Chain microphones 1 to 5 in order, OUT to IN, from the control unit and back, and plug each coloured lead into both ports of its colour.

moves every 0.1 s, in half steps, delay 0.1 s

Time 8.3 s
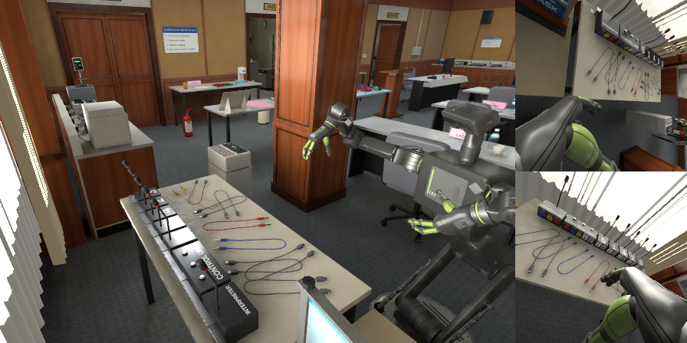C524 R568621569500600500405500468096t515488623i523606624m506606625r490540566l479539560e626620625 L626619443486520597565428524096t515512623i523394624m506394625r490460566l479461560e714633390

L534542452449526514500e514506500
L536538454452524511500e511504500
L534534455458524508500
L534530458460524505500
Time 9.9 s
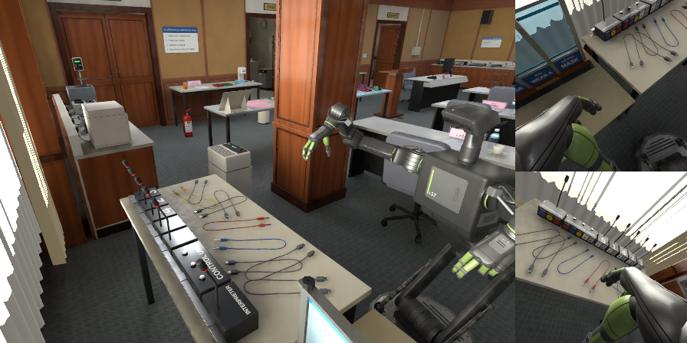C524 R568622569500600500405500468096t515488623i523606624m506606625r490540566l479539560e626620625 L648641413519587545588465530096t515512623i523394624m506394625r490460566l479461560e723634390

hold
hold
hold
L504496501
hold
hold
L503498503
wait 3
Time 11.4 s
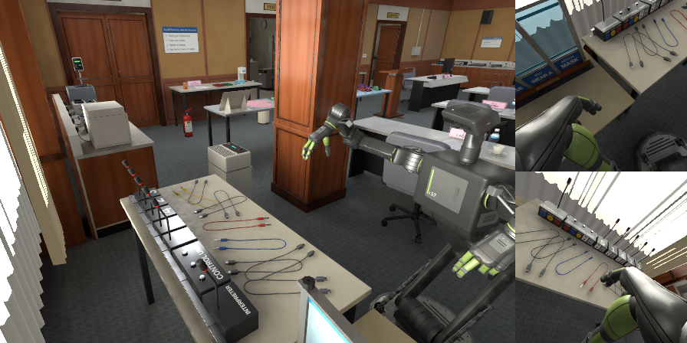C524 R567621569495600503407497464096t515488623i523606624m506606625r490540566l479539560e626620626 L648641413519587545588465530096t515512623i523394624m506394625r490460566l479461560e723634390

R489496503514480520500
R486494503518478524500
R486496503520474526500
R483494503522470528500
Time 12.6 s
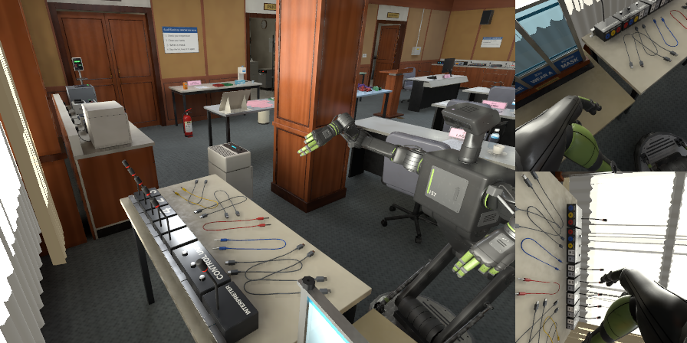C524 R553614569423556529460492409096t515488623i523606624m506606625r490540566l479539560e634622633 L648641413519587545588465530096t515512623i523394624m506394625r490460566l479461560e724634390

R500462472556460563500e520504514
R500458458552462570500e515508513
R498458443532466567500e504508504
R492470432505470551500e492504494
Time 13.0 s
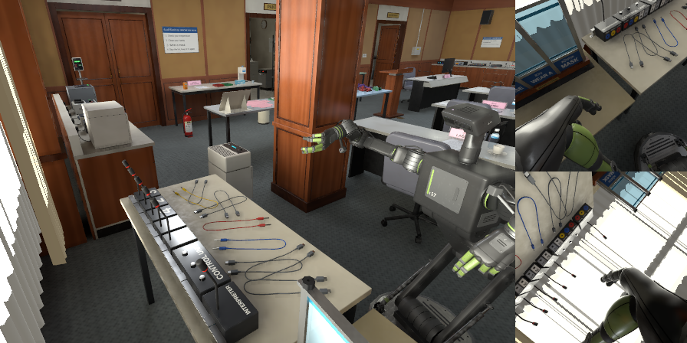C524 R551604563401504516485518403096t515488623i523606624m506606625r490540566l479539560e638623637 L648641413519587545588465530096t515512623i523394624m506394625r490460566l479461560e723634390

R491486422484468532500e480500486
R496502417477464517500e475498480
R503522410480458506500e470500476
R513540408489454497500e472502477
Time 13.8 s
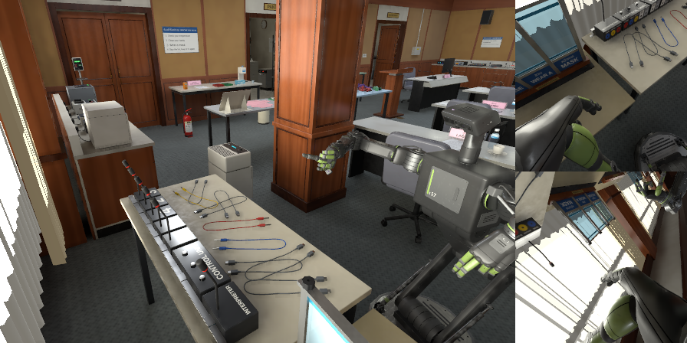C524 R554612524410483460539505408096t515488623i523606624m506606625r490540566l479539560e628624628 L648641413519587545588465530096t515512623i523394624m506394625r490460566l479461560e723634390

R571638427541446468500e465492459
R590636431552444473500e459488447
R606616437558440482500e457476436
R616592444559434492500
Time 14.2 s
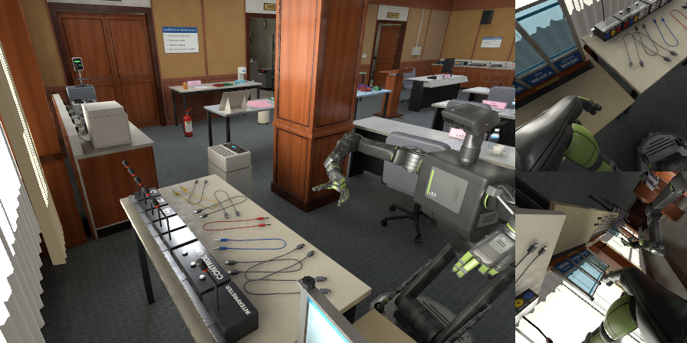C524 R573647504437523426578519440096t515488623i523606624m506606625r490540566l479539560e618621616 L648641413519587545588465530096t515512623i523394624m506394625r490460566l479461560e724634390

R618574460558432499500
R609562482558434502500
R593554503558440505500e476448416
R578548522559444506500e484446415
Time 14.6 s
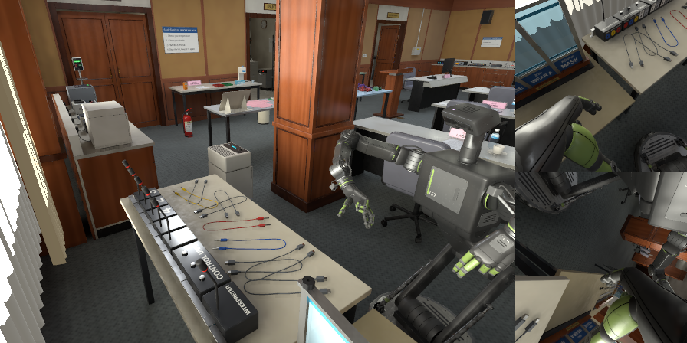C524 R595663496471554421594533488096t515488623i523606624m506606625r490540566l479539560e613614603 L648641413519587545588465530096t515512623i523394624m506394625r490460566l479461560e724634390

R559538537558448507500e491452419
R544526547557454509500e496456425
R528516551554460509500e502460431
R518508552552466510500e505462434
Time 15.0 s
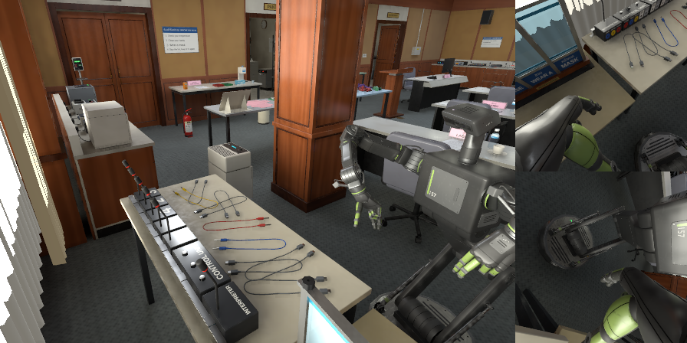C524 R610673504494583445586533539096t515488623i523606624m506606625r490540566l479539560e611604586 L648641413519587545588465530096t515512623i523394624m506394625r490460566l479461560e724634390

R510498550549472510500e509466438
R503490545547474510500
R500486542542478509500
R496482538538482510500
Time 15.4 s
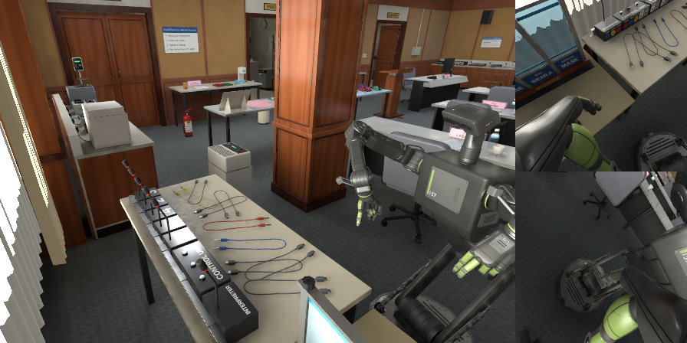C524 R612674517495598482570517570096t515488623i523606624m506606625r490540566l479539560e613595571 L648641413519587545588465530096t515512623i523394624m506394625r490460566l479461560e723634390

R494480531532486510500
R496482527525488509500
R496484521521492507500
R496486516517494506500
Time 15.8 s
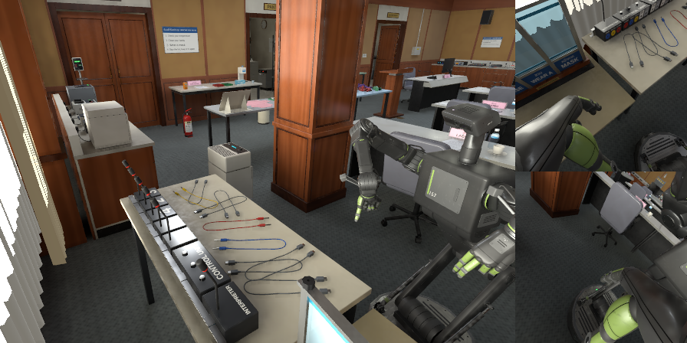C524 R610671523489599502562505578096t515488623i523606624m506606625r490540566l479539560e615592566 L648641413519587545588465530096t515512623i523394624m506394625r490460566l479461560e723634390

R499490510511496503500
R501494507
hold
hold
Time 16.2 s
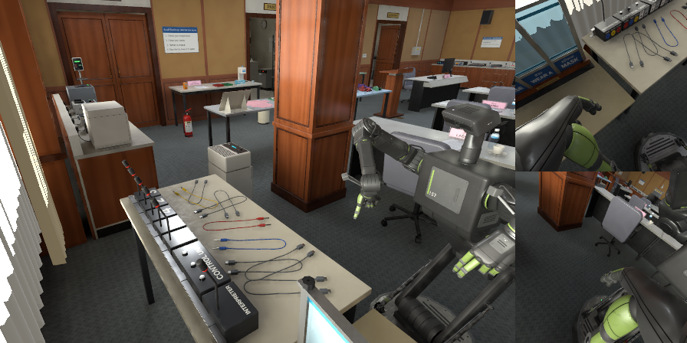C524 R609669526486599510560500580096t515488623i523606624m506606625r490540566l479539560e616591563 L648641413519587545588465530096t515512623i523394624m506394625r490460566l479461560e723634390

hold
hold
hold
R503498503
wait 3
B502498502
B506493506
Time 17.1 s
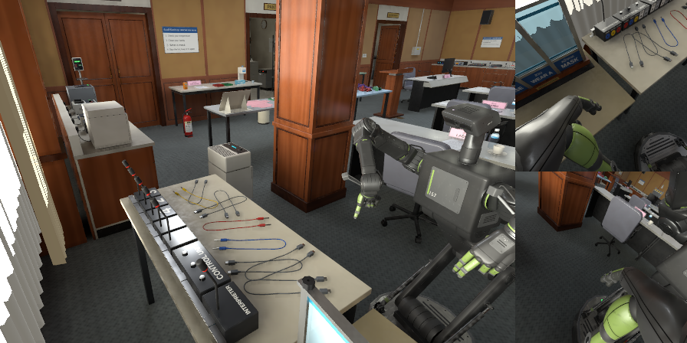C524 R610669526487599510560500580096t515488623i523606624m506606625r490540566l479539560e616591563 L648641413519587545588465530096t515512623i523394624m506394625r490460566l479461560e723634390

R499498504 B512486511
R496500507500500500500 B518480515
B524475520
B528470524
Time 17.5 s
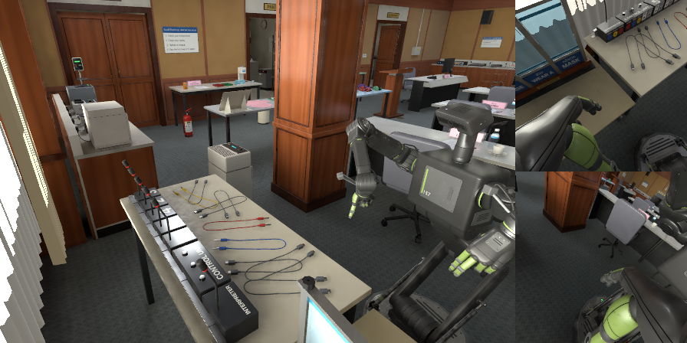C524 R602668527486598510557500583096t515488623i523606624m506606625r490540566l479539560e609591564 L645641415517587546587465534096t515512623i523394624m506394625r490460566l479461560e721634393

B533465528
B537461532
B540457535
B542454537
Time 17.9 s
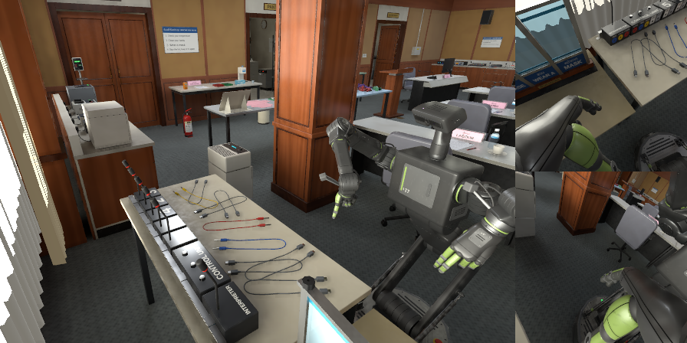C524 R583668527485598509549500587096t515488623i523606624m506606625r490540566l479539560e587591565 L636641419513587547584465541096t515512623i523394624m506394625r490460566l479461560e713634404

B545452539
B547451540
B549450541
B549450542
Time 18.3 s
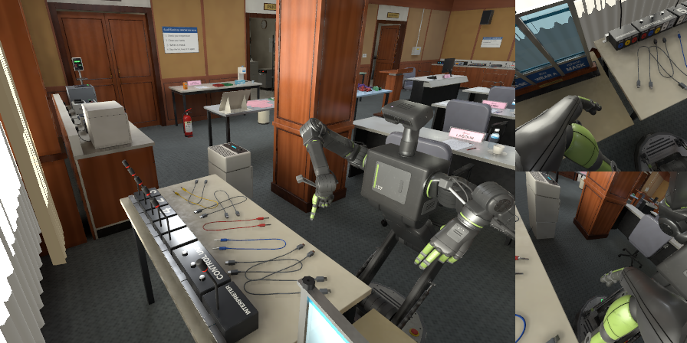C524 R554669524484599506537500593096t515488623i523606624m506606625r490540566l479539560e550591561 L621641424507587549578465552096t515512623i523394624m506394625r490460566l479461560e699634421

B548449542
B547450541
B546452539
B543455537
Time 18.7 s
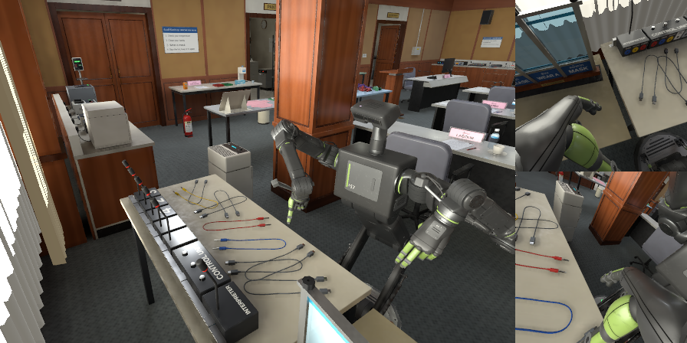C524 R531669518484599505526500597096t515488623i523606624m506606625r490540566l479539560e527591556 L608641427501587549571465561096t515512623i523394624m506394625r490460566l479461560e689634431

B540457535
B537461532
B532466527
B527470524
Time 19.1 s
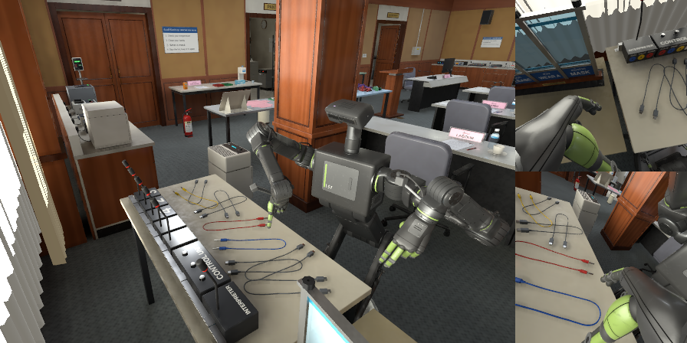C524 R510669511483599503516500599096t515488623i523606624m506606625r490540566l479539560e502591548 L596641428496587549565465568096t515512623i523394624m506394625r490460566l479461560e676634441

B523475520
B518481516
B512487511
B506493506
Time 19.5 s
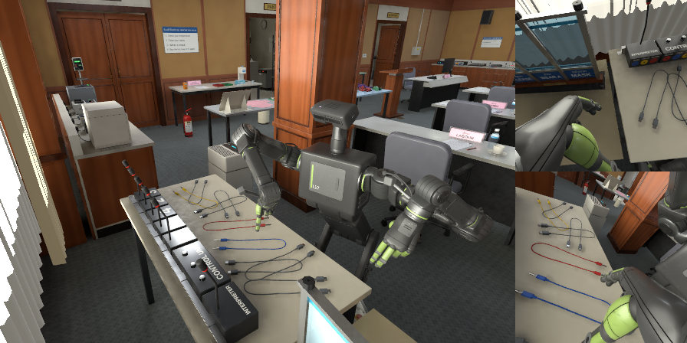C524 R499669506483599502510500599096t515488623i523606624m506606625r490540566l479539560e487590542 L590641428494587549561465571096t515512623i523394624m506394625r490460566l479461560e668634446

hold
hold
hold
hold
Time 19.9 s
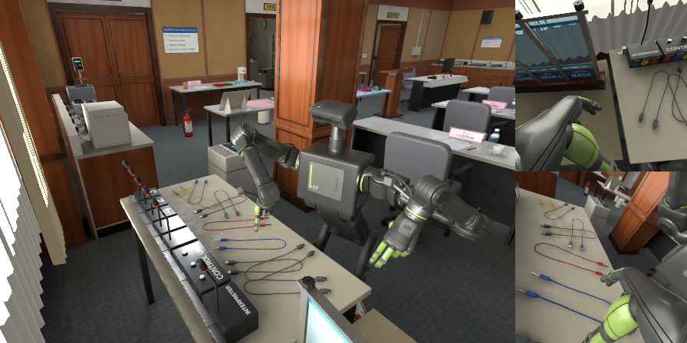C524 R499668505483598502510500600096t515488623i523606624m506606625r490540566l479539560e485590540 L590641428493587549560465572096t515512623i523394624m506394625r490460566l479461560e666634447

hold
hold
hold
hold
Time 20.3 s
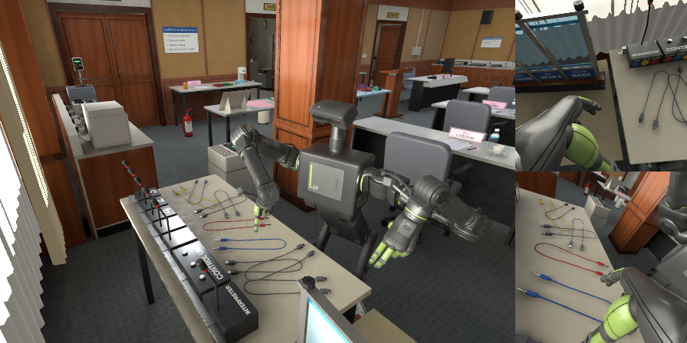C524 R498669505483599502510500600096t515488623i523606624m506606625r490540566l479539560e485591540 L590641428493587549560465571096t515512623i523394624m506394625r490460566l479461560e666634446

R482504490t500504501i500494501m500495500
R458512474t500512501i500485501m500488500
R437528459i500486501m500488500
R424546449t500513500i501489500m500488500e489562469
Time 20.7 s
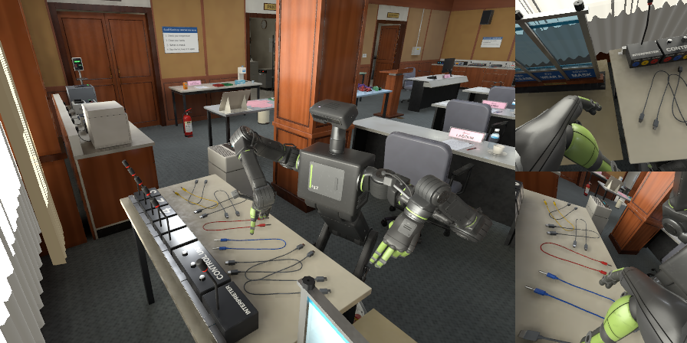C524 R492671501483599502510500600085t515496624i523594626m506598625r490540566l479539560e484593539 L590641428493587549560465572096t515512623i523394624m506394625r490460566l479461560e666634446

R430568454497500500500t500512500i501489500m500488500e485578467
R445584464t500513500i500489500m500488500
R462584476t500512500i500490500m500488500
R475576486t500504500i500499500m500499500e496570482
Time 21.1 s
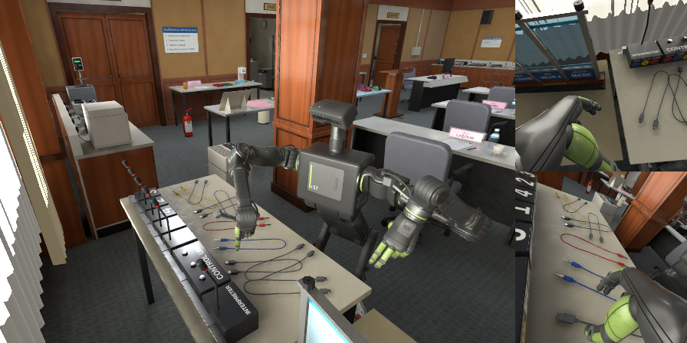C524 R478686491484599502510500599056t515511624i524580626m506583625r490540566l479539560e482608532 L590641428493587549560465571096t515512623i523394624m506394625r490460566l479461560e666634446

R483556491t500509499i500497499m500497499r500501498l500500498e494560489
R490538496t500499500i500498500m500499500r500501500l501500500e500538492
R496518499t500505499i499494499m500494499r500500499l500500499e503514494
Rt500499500i500499500m500497500r500500501l500500501
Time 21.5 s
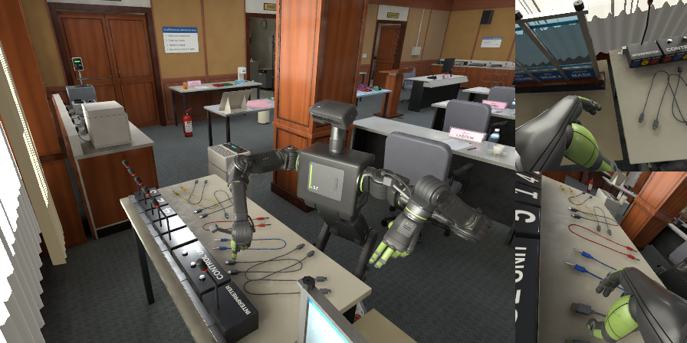C524 R475698489483599501510500599045t515517624i524576625m506578625r490541566l479539559e482620529 L590641428493587549560465572096t515512623i523394624m506394625r490460566l479461560e666634446

Rt500505500i500498500
Rt500499501i500502501r500500501
R500502503t500504500i500496500m500495500
R494516506t500504500i500495500m500490500
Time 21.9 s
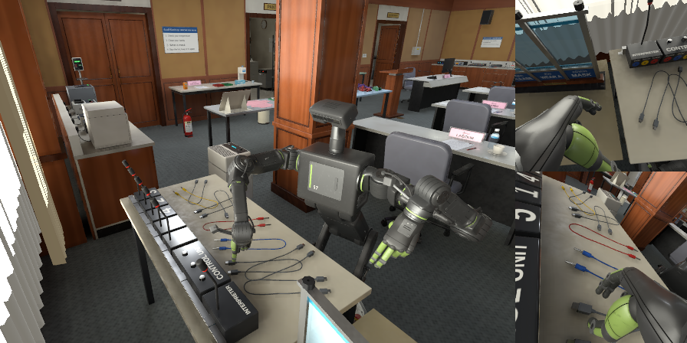C524 R475698489483599501510501599042t515519624i524575626m506576625r490540566l479539560e482620529 L590641428493587549560465571096t515512623i523394624m506394625r490460566l479461560e666634447

R491530506i500494500m500496500
R491532506t500504500i500495500m500496500
R496526504t500503500i500496500m500497500
R500514503t500503500
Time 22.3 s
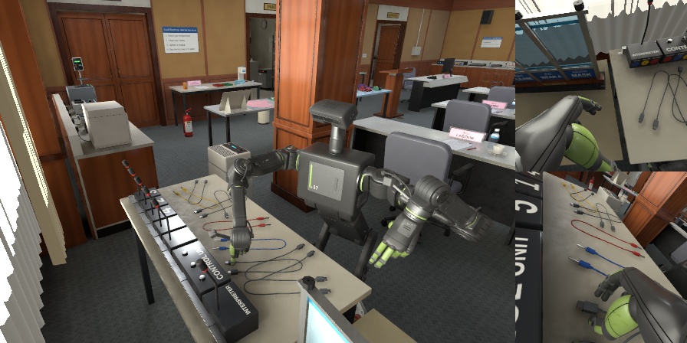C524 R473704489483599501510501599029t515524624i524568625m506569625r490540566l479539560e481624528 L590641428493587549560465572096t515512623i523394624m506394625r490460566l479461560e666634447

R500504503t500501500m500499500e499510501
Rt500507499i500496499m500497499r500500498l500500499
Rt500502500i500498500m500499500r500500499
R500498503t500508498i500496499m500496499r500500498l501500498
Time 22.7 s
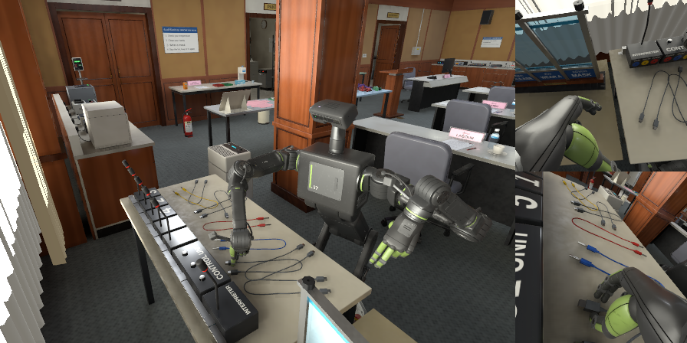C524 R473706489483599501510501599021t515529624i524564625m506565624r490540565l478539559e481626529 L590641428493587549560465572096t515512623i523394624m506394625r490460566l479461560e666634447

R500502503t500498501i500502501m500502501r500500501l501500501
R501508501
R500510503l500500501
R500498503i500501500
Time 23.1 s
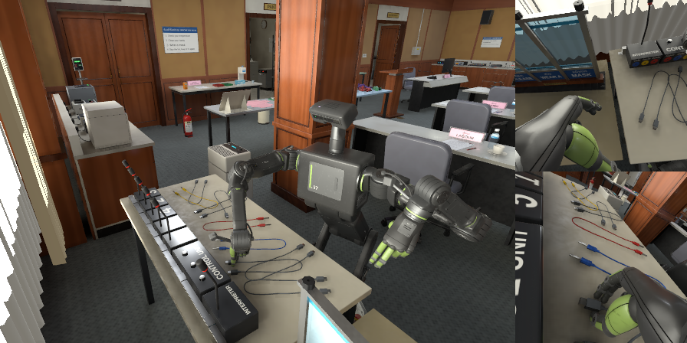C524 R473706489483598501510500599022t515528624i524565626m506565624r490540566l479539560e481626528 L590641428493587549560465572096t515512623i523394624m506394625r490460566l479461560e666634447

hold
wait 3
Rm501501501
Rt500506500i500494500m501496501
hold
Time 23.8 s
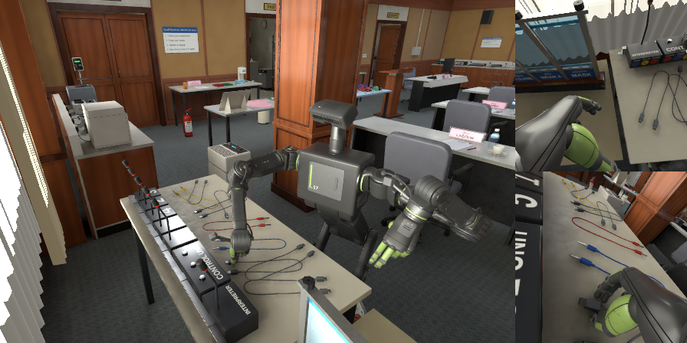C524 R474706489483599501510501599023t515527625i524566626m506566625r490540566l479539560e481626528 L590641428493587549560465571096t515512623i523394624m506394625r490460566l479461560e666634446

Rt500506500i500494500m500495500
Rt500506500i500494500m499494500
Rt500501500i500498500m499494500
Rt500500499i500499499m500495500
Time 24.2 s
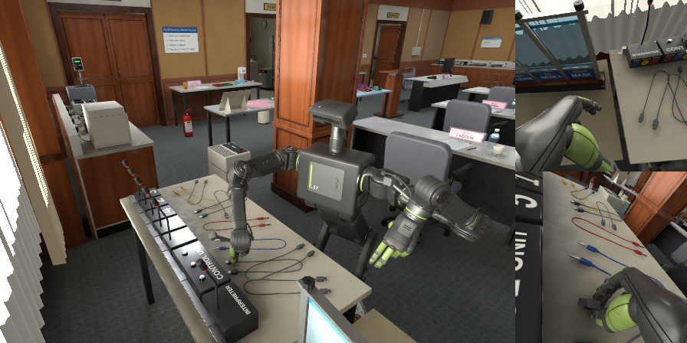C524 R473706489483599501510501599012t515533625i524560626m507560625r490540566l479539560e481626529 L590641428493587549560465572096t515512623i523394624m506394625r490460566l479461560e666634446

Rt500509497i499494498m500498498
Rt501517495i499492497m500497497r500500497l500500498
Rt502522493i498490497m499494497
Rt502520493m499493497r500500497l501500497
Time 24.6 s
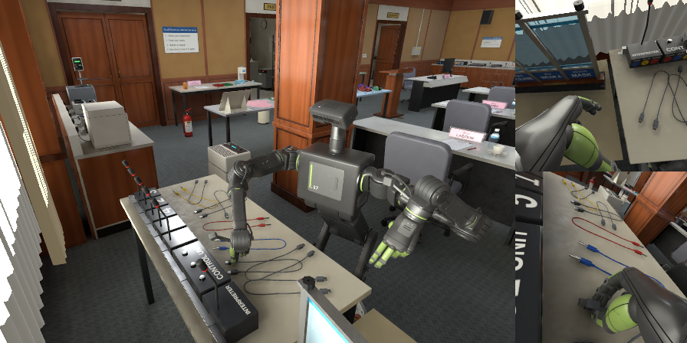C524 R473706489483599501510501599010t515534625i524559626m506559625r490540565l479539559e481626528 L590641428493587549560465572096t515512623i523394624m506394625r490460566l479461560e666634446

Ri498489497r500500497
Rl501501497
Ri498489496r500500497
R500498503
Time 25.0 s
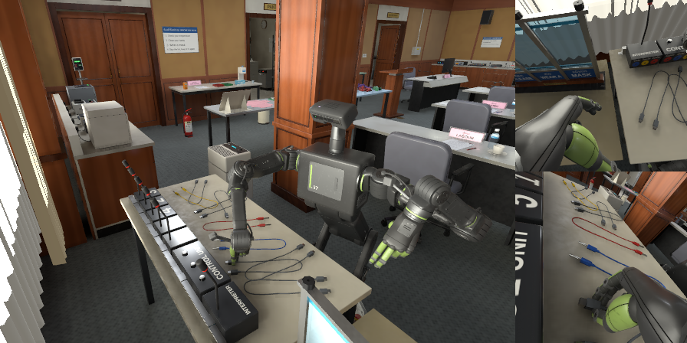C524 R473706489483599501510501599009t515535624i524559626m506559625r490540561l479539556e481626528 L590641428493587549560465571096t515512623i523394624m506394625r490460566l479461560e666634446

R497486517500494500500m500492497r500500497l500500498
R493472538501484499500
R483462562506468497500
R473462578509454494500r499501498l500501498
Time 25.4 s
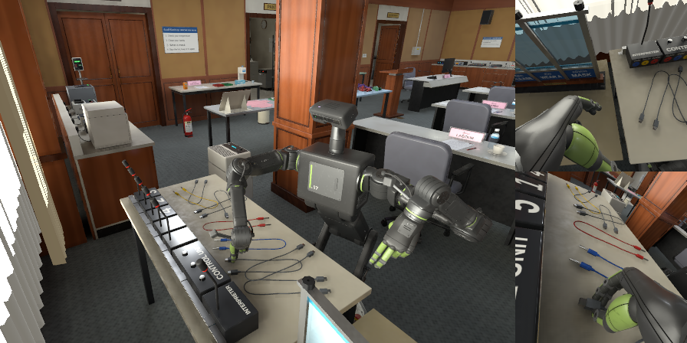C524 R473703493483599501504500600009t515535624i524559626m506558625r491540558l479540553e479623532 L590641427493587549560465571096t515512623i523394624m506394625r490460566l479461560e666634446

R467474578510454496500
R468492568509460497500
R474504551506474500500r500502499l500501499
R480508534503488500500
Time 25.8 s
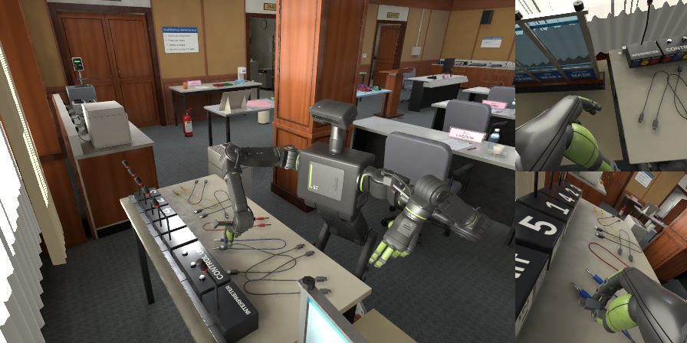C524 R466698508485599501472494596009t515535624i524559626m506558625r490541557l479541551e471614545 L590641428493587549560465572096t515512623i523394624m506394625r490460566l479461560e666634447

R489504517
hold
hold
R482496493499502501500
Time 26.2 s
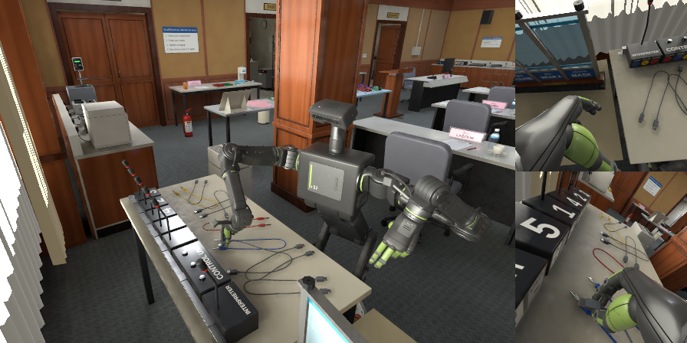C524 R464700513485599502466493594009t515535624i524559626m506558625r490543556l478542551e469614548 L590641428493587549560465571096t515512623i523394624m506394625r490460566l479461560e666634447

R462496481496502504500
R452498474494500503500
R452498471496500501500
R458498474
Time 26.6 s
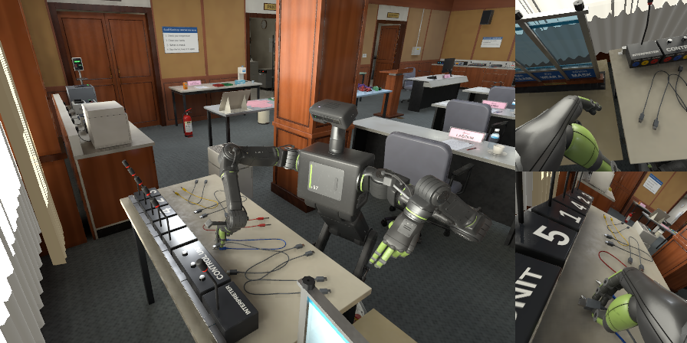C524 R456699508483599499467495594009t515535624i524559626m506558625r490543556l478542551e470615547 L590641428493587549560465572096t515512623i523394624m506394625r490460566l479461560e666634447

R466498480
R479498487
R489498494
R493500499
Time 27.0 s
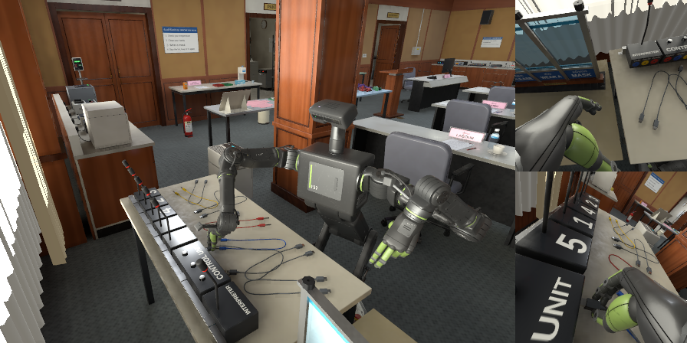C524 R449699503483599499467495594009t515535624i524559626m506558625r490543556l478542551e471617544 L590641428493587549560465571096t515512623i523394624m506394625r490460566l479461560e666634447

R493500499
R493498499
R492496497499500501500
hold
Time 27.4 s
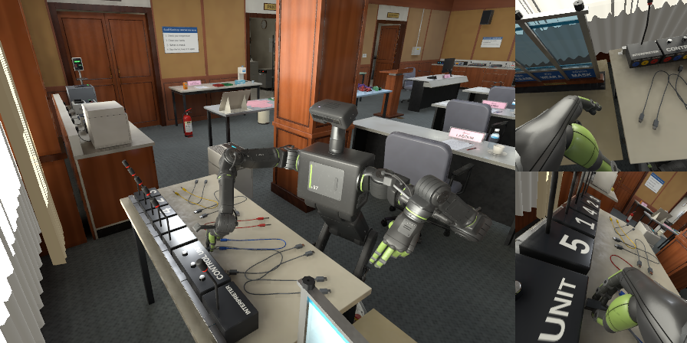C524 R448699503483599499467495594009t514535624i524559626m506558625r490543556l478542551e471618544 L590641428493587549560465572096t515512623i523394624m506394625r490460566l479461560e666634447

hold
R503498506
R513498513
R525498520e499482510
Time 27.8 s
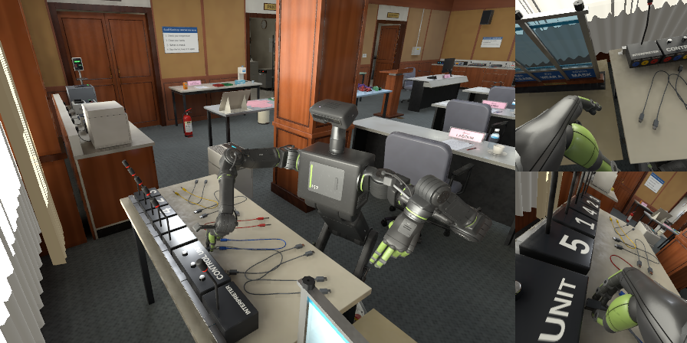C524 R449699503483599499467495594009t514535624i524559626m506558625r490543556l478542551e471618544 L590641428493587549560465572096t515512623i523394624m506394625r490460566l479461560e666634446

R532496524
R531496523
R523498517
R513498510
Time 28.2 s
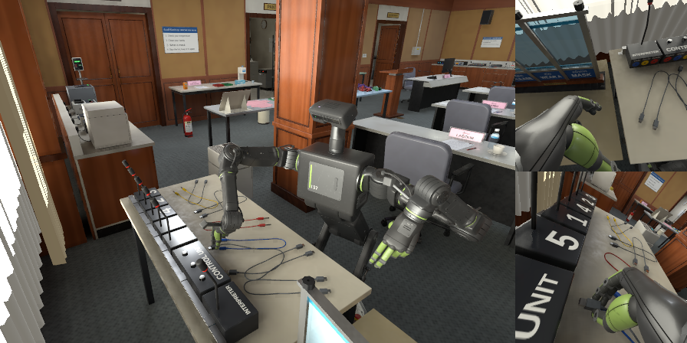C524 R454699507482598499467496594009t514535624i524559626m506558625r490543556l478542551e470614546 L590641428493587549560465571096t515512623i523394624m506394625r490460566l479461560e666634447

hold
hold
hold
R487498493499498499500
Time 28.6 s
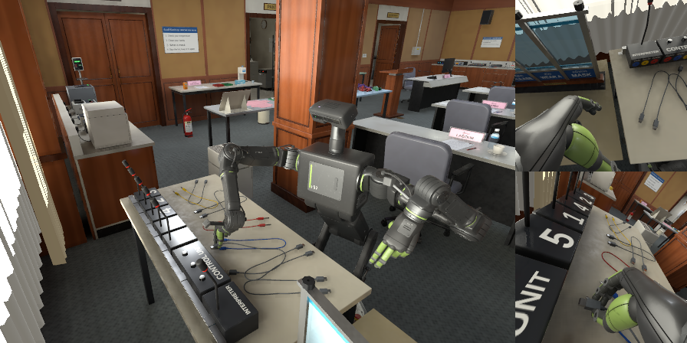C524 R456699508483598499467495594009t514535624i524559626m506558625r490543556l478542551e470614547 L590641428493587549560465571096t515512623i523394624m506394625r490460566l479461560e666634447

R476496484497498500500
R470496481
R473498484
R480498489
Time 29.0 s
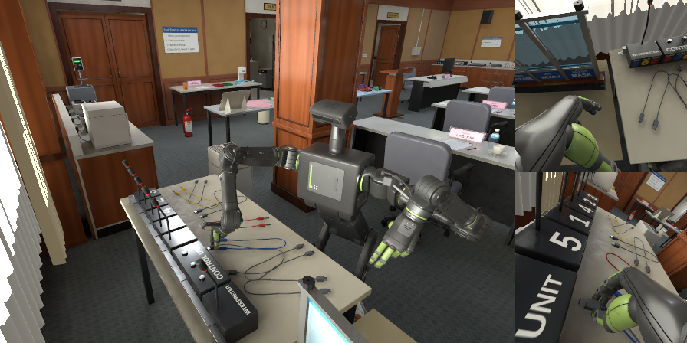C524 R452699505483598498467497594009t514535624i524559626m506558625r490543556l478542551e470615546 L590641428493587549560465572096t515512623i523394624m506394625r490460566l479461560e666634447

R489498494
R493498499
R493498499
R493498499
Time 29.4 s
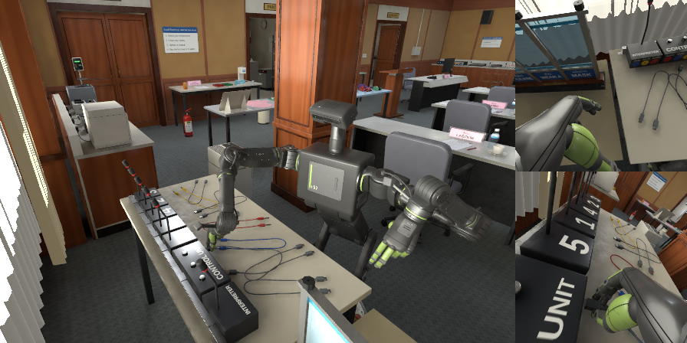C524 R448699503483598498467496594009t514535624i524559626m506558625r490543556l478542551e471616544 L590641428493587549560465571096t515512623i523394624m506394625r490460566l479461560e666634447

R493498499
hold
R497498500
R497498500
